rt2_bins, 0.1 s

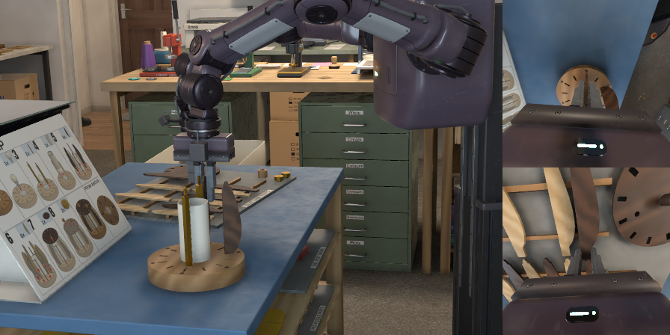R 519 -400 41, 2 1 -100, -54 -84 -1, 17. L 535 116 134, 0 0 -100, -92 39 0, 8. Base. Camera 668 1697 574, -14 -96 -24, -99 15 -4

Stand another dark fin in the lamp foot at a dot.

0 128 139 132 132 119 146 255 125 121 132 127 128 130 235 128 128 128
